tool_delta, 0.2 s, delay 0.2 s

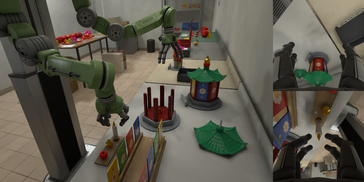R -110 389 562, 1 90 44, -100 0 3, 35, tips 18 -26 147, 18 25 147, -18 25 147, -18 -26 147. L 191 291 1028, 7 99 -12, 84 0 54, 126, tips 18 74 147, 18 -74 147, -18 -74 147, -18 74 147. Base. Camera 473, -3 43 90, 100 6 0

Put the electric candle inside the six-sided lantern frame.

R506500512500500500501t500500500i500500500m500500500r500500500 L500500500 B500500500
